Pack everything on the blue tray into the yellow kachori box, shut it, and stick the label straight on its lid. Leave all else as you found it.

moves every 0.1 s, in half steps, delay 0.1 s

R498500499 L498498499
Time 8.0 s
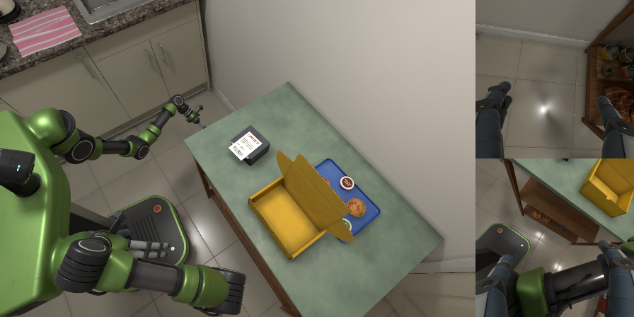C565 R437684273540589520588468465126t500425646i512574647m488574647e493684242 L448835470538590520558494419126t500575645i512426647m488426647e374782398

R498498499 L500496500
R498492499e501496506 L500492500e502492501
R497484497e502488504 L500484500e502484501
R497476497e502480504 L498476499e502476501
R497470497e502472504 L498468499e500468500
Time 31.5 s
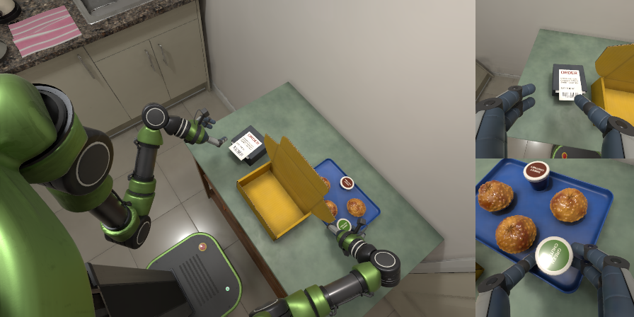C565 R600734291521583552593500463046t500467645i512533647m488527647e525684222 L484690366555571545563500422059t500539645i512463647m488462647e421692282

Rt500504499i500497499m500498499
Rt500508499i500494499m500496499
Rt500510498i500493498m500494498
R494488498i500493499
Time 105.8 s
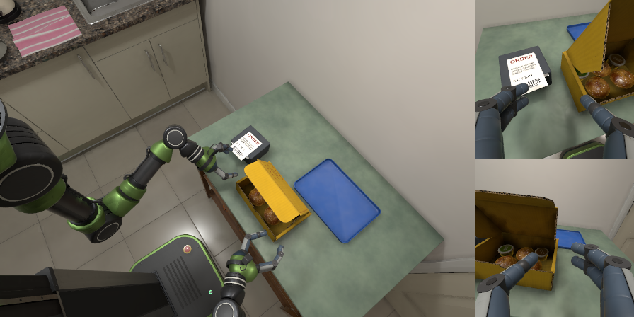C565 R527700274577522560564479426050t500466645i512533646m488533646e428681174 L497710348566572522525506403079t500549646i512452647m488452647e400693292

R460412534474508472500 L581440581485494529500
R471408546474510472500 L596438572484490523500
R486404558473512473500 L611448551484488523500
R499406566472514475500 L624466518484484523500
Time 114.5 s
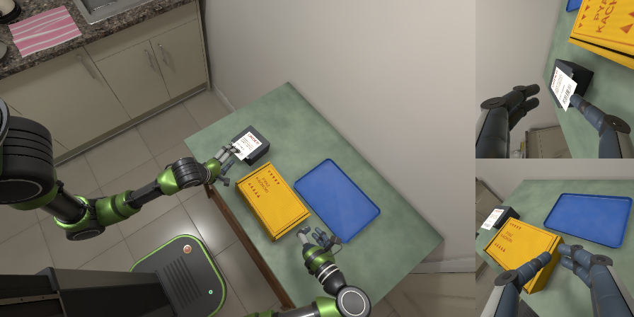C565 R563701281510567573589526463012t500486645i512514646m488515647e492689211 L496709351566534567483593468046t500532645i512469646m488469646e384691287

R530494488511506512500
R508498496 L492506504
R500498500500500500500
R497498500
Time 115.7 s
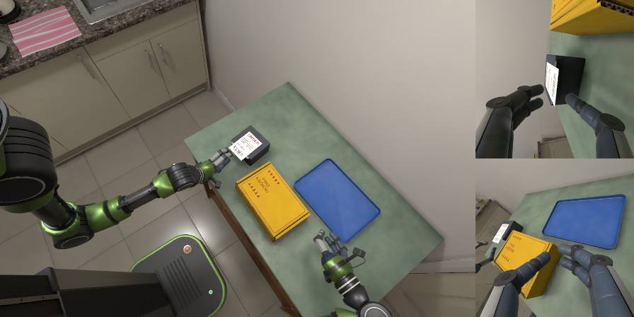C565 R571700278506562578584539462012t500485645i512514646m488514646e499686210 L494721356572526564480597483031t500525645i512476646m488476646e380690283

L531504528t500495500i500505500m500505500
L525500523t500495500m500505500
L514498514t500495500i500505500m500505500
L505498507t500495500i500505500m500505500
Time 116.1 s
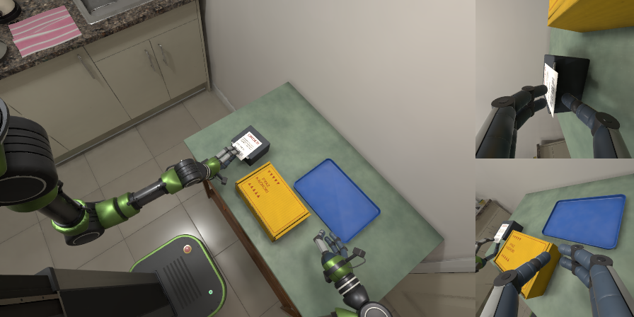C565 R571700278506562578584539462012t500485645i512514646m488514646e499686210 L499723360572526564481597483020t500519645i512481646m488482646e387691286

Lt500495500m500505500
Lt500495500i500505500m500505500
Lt500495500i500505500m500505500
Lt500495500i500505500m500505500
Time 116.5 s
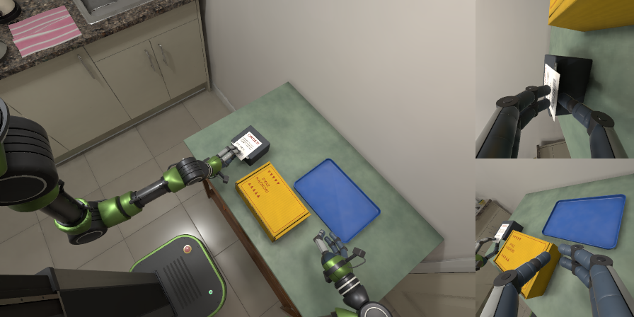C565 R571700278506562578584539462012t500485645i512514646m488514646e499686210 L500722361572526564480596483009t500513645i512486646m488487647e388692286

Lt500495500i500505500m500505500
Lt500495500i500505500m500505500
Li500505500m500502500
Lt500497499i500502499m500503499
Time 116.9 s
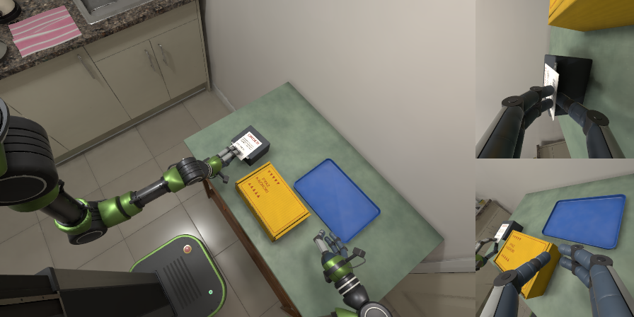C565 R571700278506562578584539462012t500485645i512514646m488514646e499686210 L500722361572526564480596483000t500508646i512491647m488491647e388692286

Lt500491495i500506496m500508496
L499494502t500485492i500511494m500512494
L497486500t500485491i500512494m500513493
L497474497t500485492m500513494
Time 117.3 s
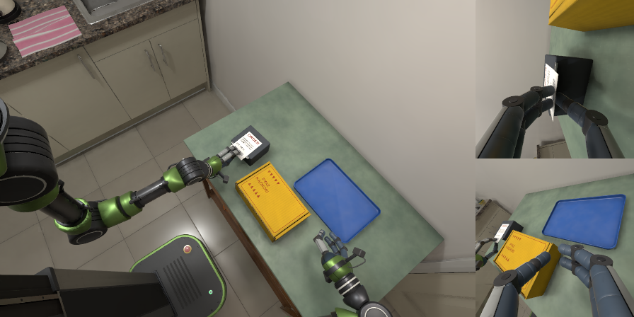C565 R571700278506562578584539462012t500485645i512514646m488514646e499686210 L500722361572526564481597483000t500507645i512492646m488492647e388692286

L497464497
L495450496t500487493
L495436496
L495424496
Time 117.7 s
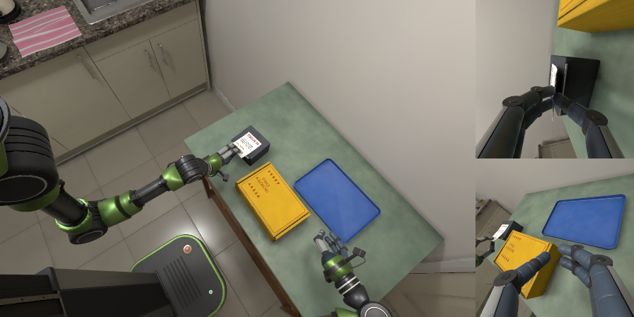C565 R571700278506562578584539462012t500485645i512514646m488514646e499686210 L500717361572526564480596482000t500505644i512493646m488493646e388692286

L498416493
L512422476501502498500
L534436451501504498500
L557458423501506498500
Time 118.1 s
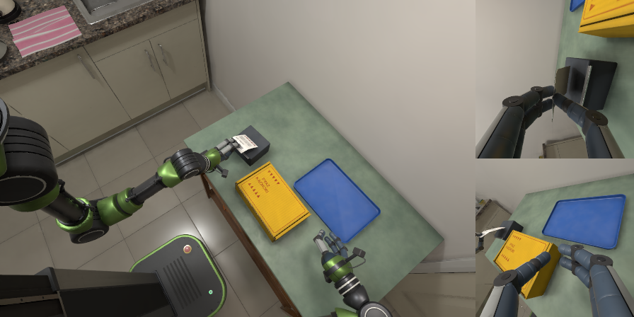C565 R571700278506562578584539462012t500485645i512514646m488514646e499686210 L500706360572526564480596482000t500505644i512493646m488493646e389692287

L574476405500508500500
L581490393500508500500
L585496391500510500500
R494502508497498503500 L586500390500510500500
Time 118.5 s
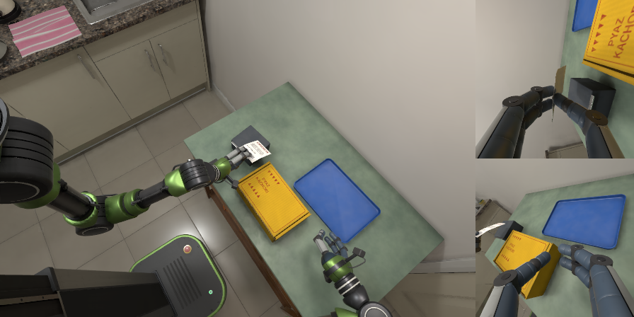C565 R571700278506562578584539462012t500485645i512514646m488514646e499686210 L511699346574526562480597484000t500505644i512493646m488493646e394693292

R485506522492496507500 L586500390500510500500
R476510537488494511500 L585498388500510500500
R468514549483490515500 L585498388500510500500
R463516555482488516500 L579500389498510499500
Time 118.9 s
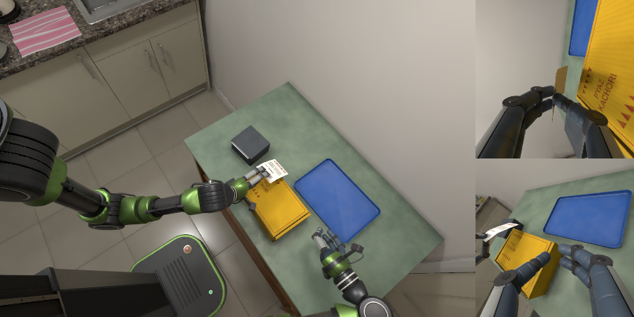C565 R570701281503565576583541463012t500485645i512514646m488514646e500686212 L526699327577526558479597485000t500505644i512493646m488493646e404693295

R462518557481488518500 L569504389498510499500
R463518555481490518500 L542510400
R467514551482490516500 L504516421
R471510539487492513500 L483516448
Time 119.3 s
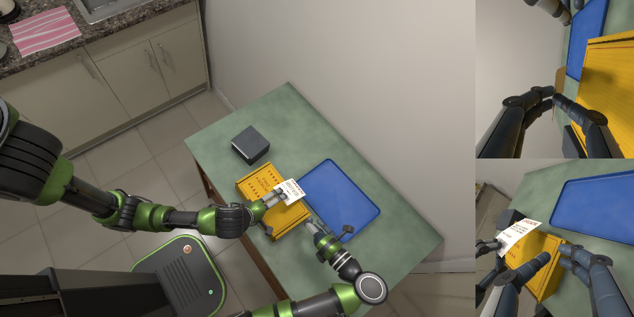C565 R564704289493571570582544463012t500485645i512514646m488514646e502684216 L538700311580525555479597486000t500505644i512493646m488493646e415692293

R481506523 L480510474500502500500
hold
L496500499500502500500
hold
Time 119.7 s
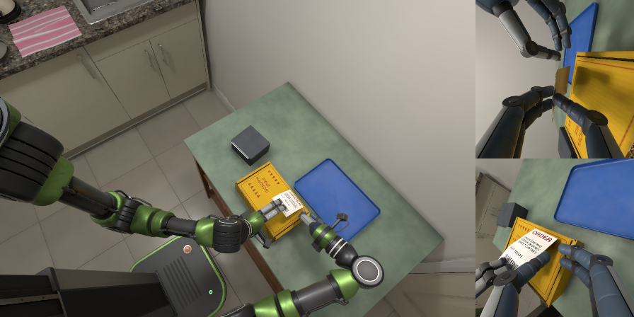C565 R560706295485575564580547463012t500485645i512514646m488514646e504683220 L537702302580526554479597486000t500505644i512493646m488493646e414693292

hold
L494508498t500488494i500512495m500513494
L490518497
L485528493
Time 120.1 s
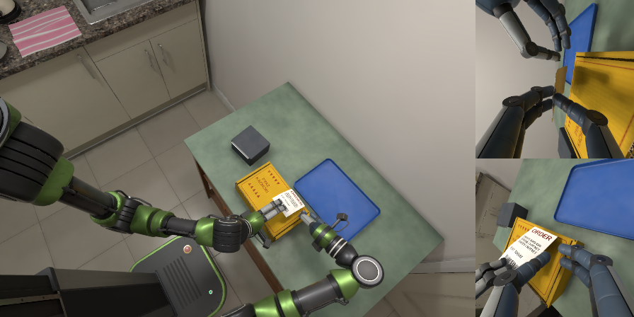C565 R560706295485575564580547464012t500485645i512514646m488514646e504683220 L537702302581526553478597486000t500505644i512493646m488493646e414693293

R496498502 L482532491499498502500
R487500513 L480532489495498506500
R477500528 L480532489492500514500
R466502542 L485526493485500522500
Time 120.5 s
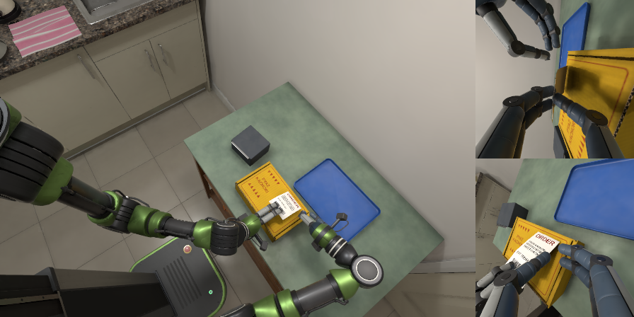C565 R560706295485575564580547464012t500485645i512514646m488514646e504683220 L534707301580527553477596485000t500505644i512493646m488493646e411693293

R460502550 L491520495481500531500
R457502553 L494514498477500535500
R457502553 L497512497476500537500
R459508551 L498510499478500534500
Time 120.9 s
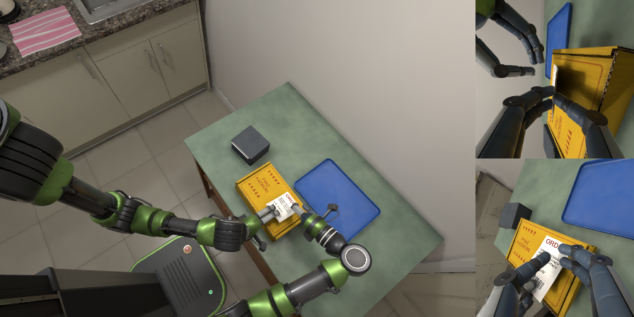C565 R554707303485575564580547463012t500485645i512514646m488514646e501684222 L533712300575544550463590476000t500505644i512493646m488493646e415692292

R461514548500500500500 L500506500480500528500
R472526534 L499504502487500520500
R482534519
R491538508
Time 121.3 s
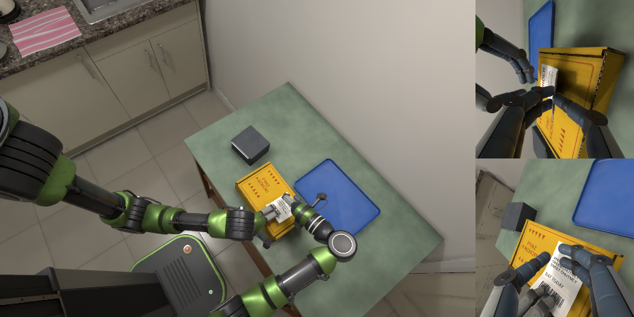C565 R548709311485575564580547463012t500485645i512514646m488514646e498684224 L533714300566561544449579466000t500505644i512493646m488493646e423691292

R496534502
R497528500
R498522499
hold
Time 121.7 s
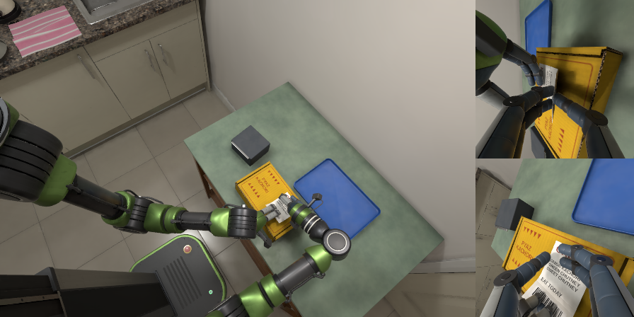C565 R548715312485575564580547464012t500485645i512514646m488513646e497685224 L533714300565563543447578465000t500505644i512493646m488493646e424691292

R496512499
Rm500506502
Rm500507503
Rm500509504 Lt500489495m500514494
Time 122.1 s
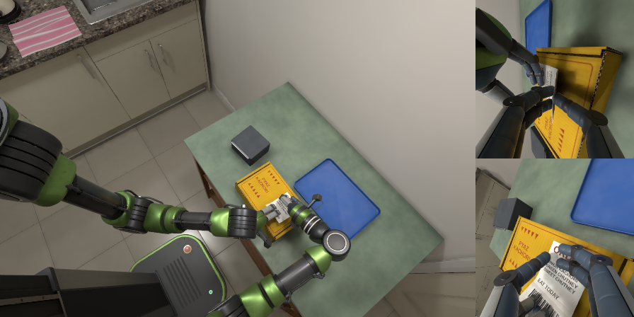C565 R548716312485575564580547464009t500485645i512514646m488509644e497685224 L533714300565563543447578465000t500505644i512493646m488493646e424691292

Rm500510504
Rm500511505 Lt500494497i500506497m500507497
Rm500512505 Lt500499500i500499500m500499500
Rm500513505 Lt500501500i500498500m500498500
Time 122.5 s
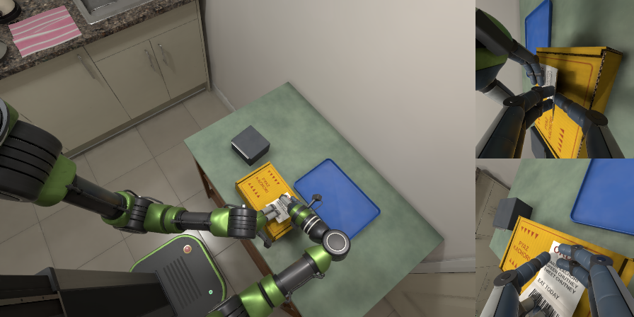C565 R548716312485575564580547464009t500485645i512514646m488509644e497685224 L533714300565563543448578465000t500506644i512493646m488493646e424691292

Rm500514505 Lt500503500i500497500m500497500
Rm500514505 Lt500504500i500496500m500496500
Rm500515505 L498500499t500507500i500495500m500495500
Rm500516505 Lt500508500
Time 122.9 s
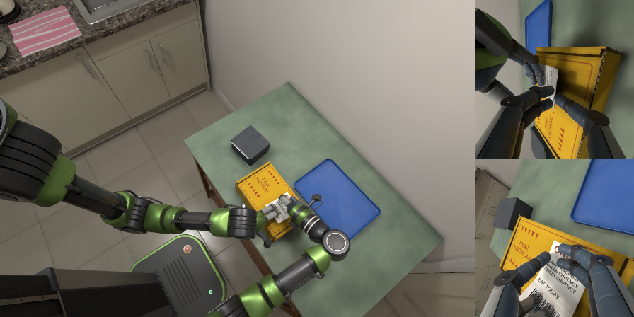C565 R548716312485575564580547464010t500485645i512514646m488510645e497685224 L532714300565563543448578465001t500508645i512490646m488490647e424691292

Rm500517506 Lt500508501m500497500
Rm500518506 Lt500507501
hold
Rm500519505
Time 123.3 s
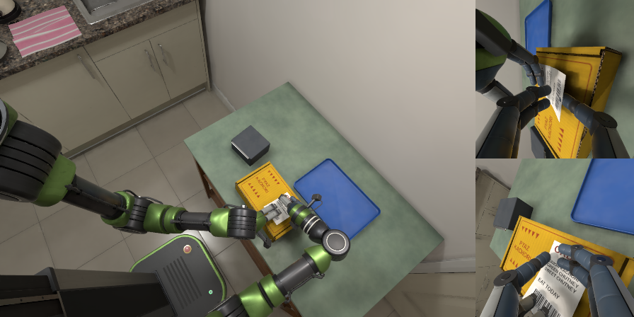C565 R548716312485575564580547464010t500485645i512514646m488510646e497685224 L532714299565563543448578465013t500517645i512486646m488486647e424691292

Rm500519505 L497498500
Rm500520505 L496498499t500499500
Rm500521505 L494498498
Lt500498500
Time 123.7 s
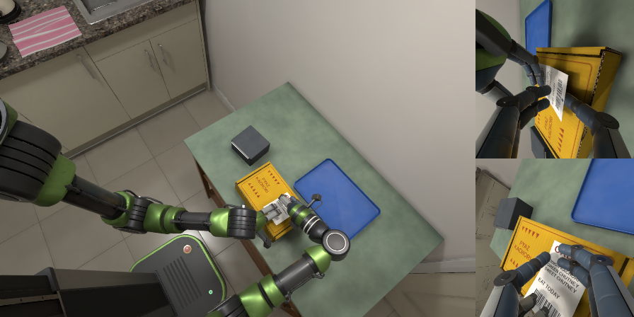C565 R548716312485575564580547463010t500485645i512514646m488510646e497685224 L532714299565563543448578465016t500519646i512486646m488486647e424691292

Rm500522505 L493500497t500498500
Rm500523506 Lt500498500
Rm500524506 L493500497t500498500
hold
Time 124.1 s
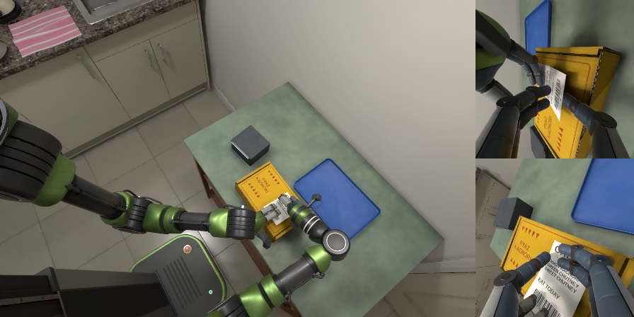C565 R548716312485575564580547463010t500485645i512514646m488511646e497685224 L532714299565563543448578465013t500517646i512486646m488486647e423691292

Rm500525505 L493498497
Rm500526505
L493498497t500500499
Rm500527506
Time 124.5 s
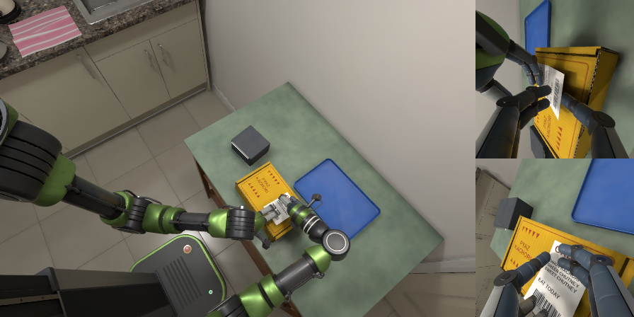C565 R547716312485575564580547463010t500485645i512514646m488511646e497685224 L531714299565563543448578465012t500515646i512486646m488486647e423691292

Rm500527506 L493498497
Rm500528506
L491498495
Rm500529505
L491498495
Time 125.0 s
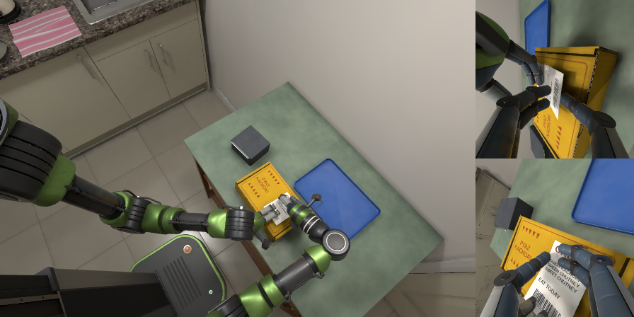C565 R547716312485575564580547463011t500485645i512514646m488511646e497685224 L531714299565563543448578465012t500516646i512486646m488486647e422691292

Rm500530505 L491498495
Rm500530506
Rm500530506 L491498495
Rm500530505
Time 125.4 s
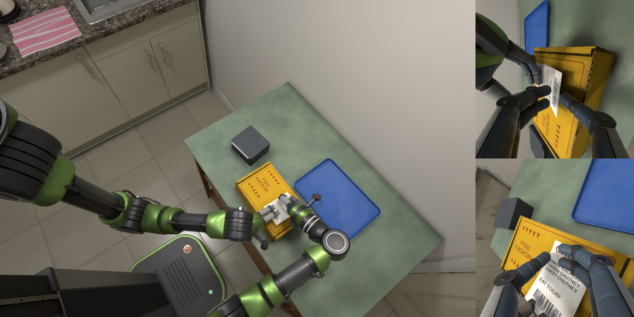C565 R547715312485575564580547464011t500485645i512514646m488512646e497685224 L530714298565563543448578465012t500515645i512486646m488486647e422691292

Rm500530505 L495502496
L494500495
L489500491
L482500488
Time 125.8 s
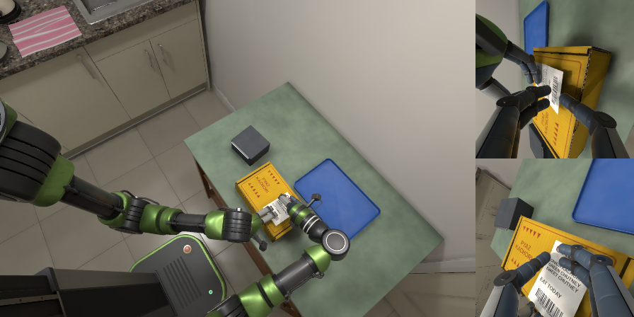C565 R547715312485575564580547464011t500485645i512514646m488513646e497685224 L529714297565563543448578465012t500515645i512486646m488486647e421691292

Rm500531505 L477500484
L473500483
L476498486
hold
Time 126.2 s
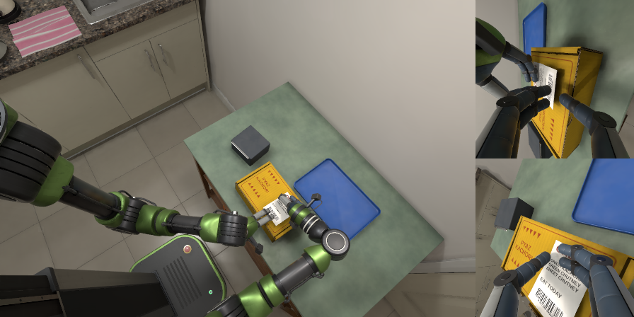C565 R547715312485575564580547464011t500485645i512514646m488513646e497685224 L526714295565563543448578465012t500515645i512486646m488486647e418692292

L494500495
Rm500531505
Rm500532505
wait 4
L501500498
Rm500533505
hold
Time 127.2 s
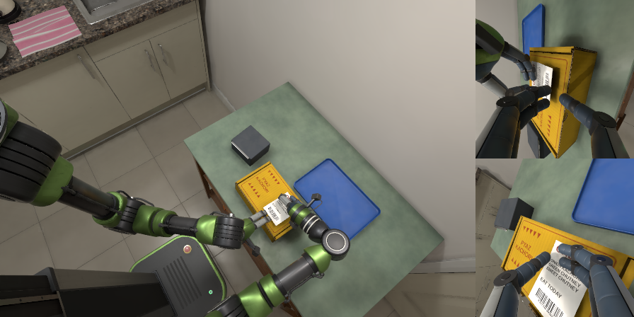C565 R547715312485575564580547464011t500485645i512514646m488513646e497685224 L524714294565563543448578465012t500515645i512486646m488486647e417692292

hold
R486512489 L476484504502500494500
R472514480 L452470512503500490500
R460514470 L433464541500496487500
R451518466 L427468572496492486500
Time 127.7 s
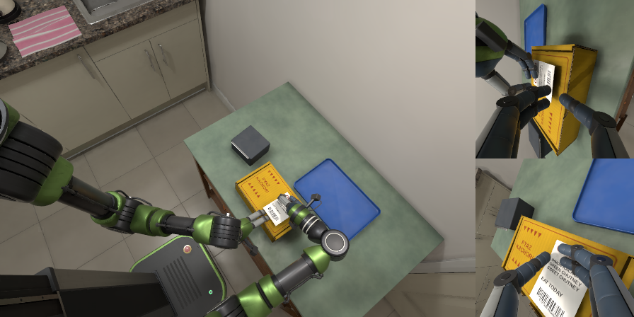C565 R546715312485575565581547464013t500485645i512514646m488516647e496685223 L521712295566561544449579466012t500515645i512486646m488486647e413693293

R448520466 L428472599491488485500
R446522465m500526503 L431476611487486484500
R445524466m500524503 L432478617487486484500
R447524467m500522503 L433480618487486484500
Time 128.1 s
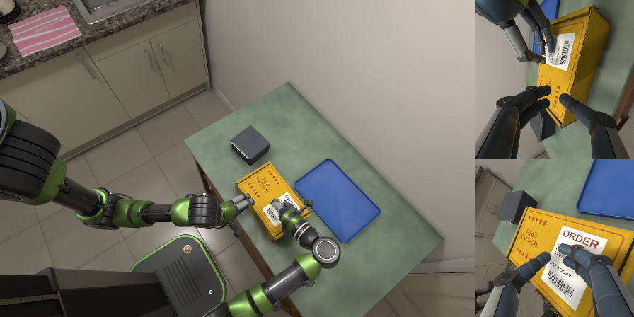C565 R540714307486575565581546464015t500485645i512514646m488520648e489689219 L509707309569558544458581460012t500515645i512486646m488486647e399693295

R447522467m500521504 L433480618488486486500
R451522468m500519504 L434480617488486486500
R462520477m500519504 L434478617488486486500
R477520487m500518504 L437480611488486486500
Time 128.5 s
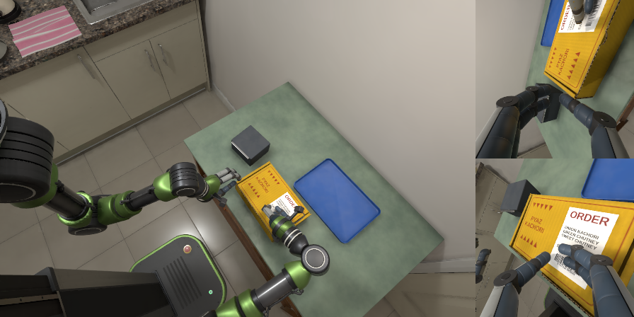C565 R532715302486575565581546464015t500485645i512514646m488520647e482691214 L498704329570555545468581450012t500515645i512486646m488486647e388692291

R502518504m500517505 L455486579492490488500
R523518516m500516505 L475492541
R539516529m500515505
R548514536m500517505
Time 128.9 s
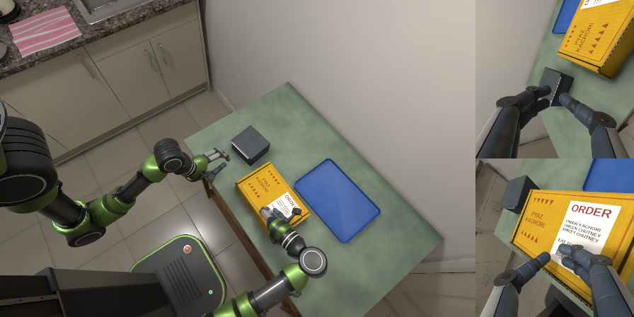C565 R532715301486576564581546463013t500485645i512514646m488516647e482691214 L490701343571553546477580444012t500515645i512486646m488486647e387691285

R553510540
R554508538
R554508535m500522505
R554508535m500523505
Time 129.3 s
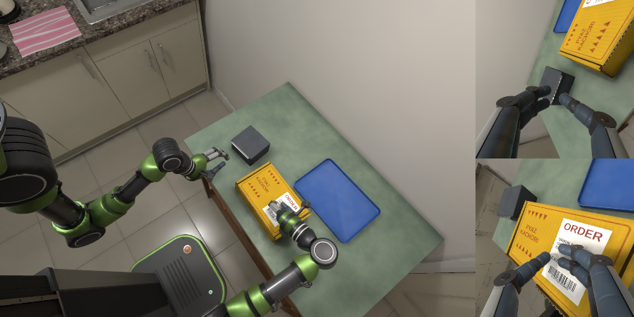C565 R540716307485575564580547464010t500485645i512514646m488511646e490688219 L489701343571553546477580444012t500515645i512486646m488486647e387691285

R554508535m500524505
R551508533
R535508523m500525505
Rm500525505
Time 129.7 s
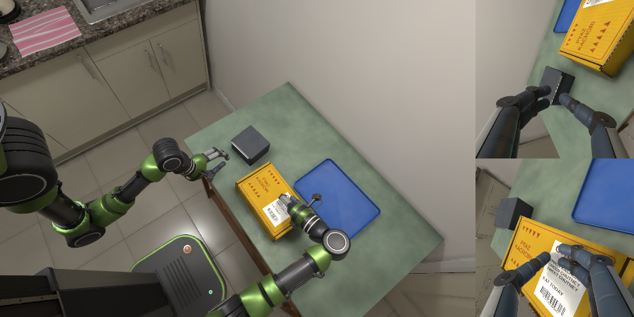C565 R549715313484575564580547464011t500485645i512514646m488512646e499684225 L489701343571553546477580444012t500515645i512486646m488486647e387691285

R508510506
Rm500526505
R502510501
Rm500526505
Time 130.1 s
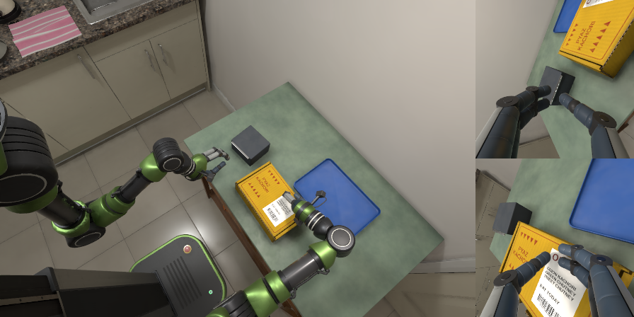C565 R551715314485575564580547463011t500485645i512514646m488512647e501682226 L489701343571553546477580444012t500515645i512486646m488486647e387691285

R501494498t500491500i500508500m500536502 Lt500509500i500491500m500491500
R502466494t500486500i500514500m500544500 Lt500516500i500483500m500484500
R508444473504502495500m500544498
R518436440509506489500m500535497 Lt500509500
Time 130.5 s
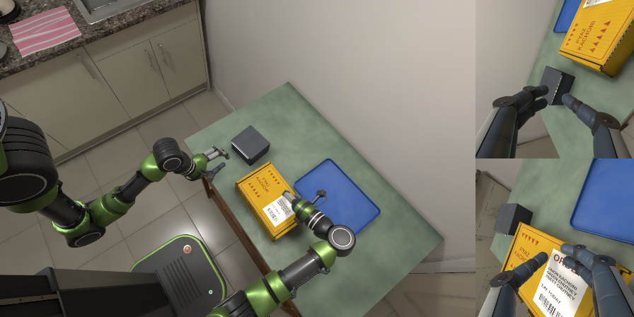C565 R551714315485575564580547463020t500481645i512517647m488520647e501683226 L489701343571553546477580444020t500520645i512482646m488482647e387691285

R524436409515510484500m500509498
R528442389518512481500m500481500
R530448383519512479500m500473501 L497498497
R532452380520512478500m500477500
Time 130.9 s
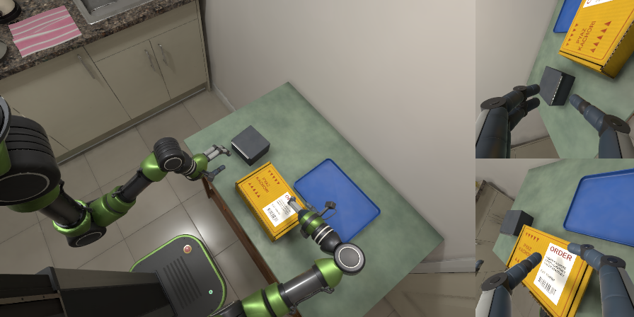C565 R555704305492573568582544463053t500471645i512527647m488555646e497686219 L490701344571553546477580444044t500531645i512470646m488470647e387691284

R528462402517510483500
R516476439
R506488474504504495500
hold
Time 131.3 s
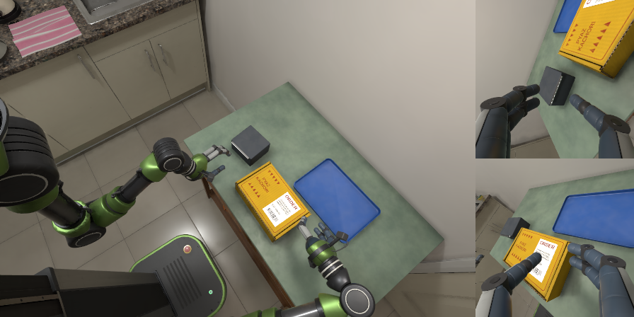C565 R560696286505565576584539461040t500471645i512528647m488529646e493688212 L490701343571553546477580444045t500531645i512469646m488470647e387691285

hold
hold
hold
hold
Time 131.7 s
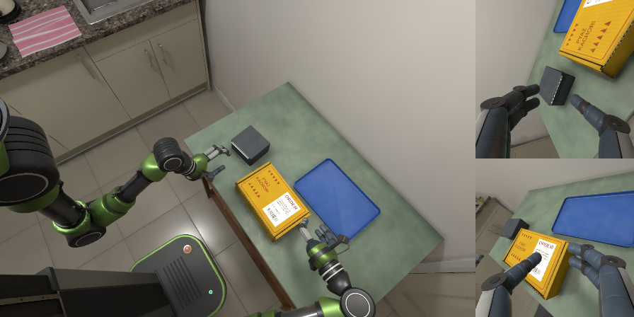C565 R561696285506564576584538461040t500471645i512528647m488529646e492689211 L490701344571553546477580444045t500531645i512469646m488470647e387691285

hold
L496500499
hold
hold
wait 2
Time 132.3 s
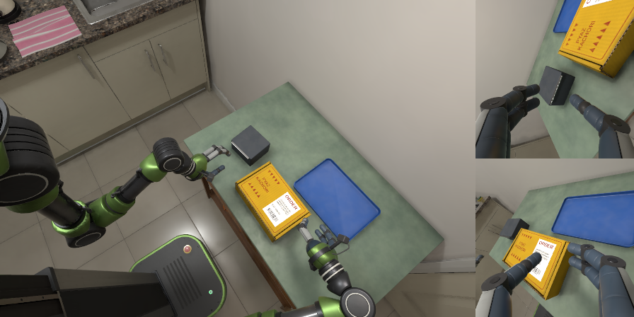C565 R561696285506564576584538461040t500471645i512528647m488529646e492689211 L490701343571553546477580444045t500531645i512469646m488470647e387691284

hold
hold
hold
hold
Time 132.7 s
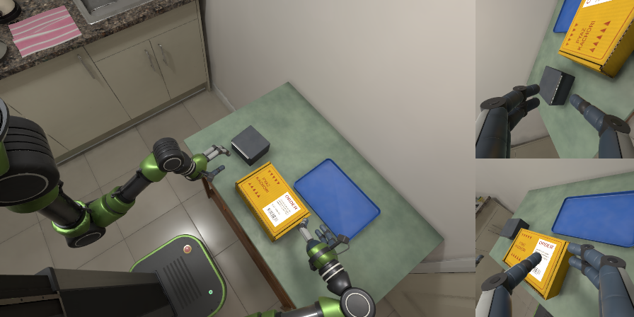C565 R561696285506564576584538461040t500471645i512528647m488529646e492689211 L489701343571553546477580444045t500531645i512469646m488470647e387691284

hold
hold
hold
hold
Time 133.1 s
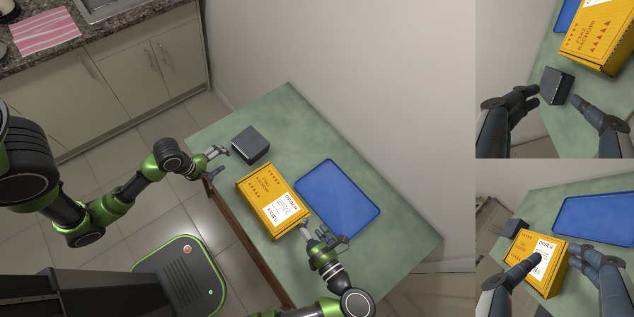C565 R561696285506564576584538461040t500471645i512528647m488529646e492689211 L489701343571553546477580444045t500531645i512469646m488470647e387691284

done
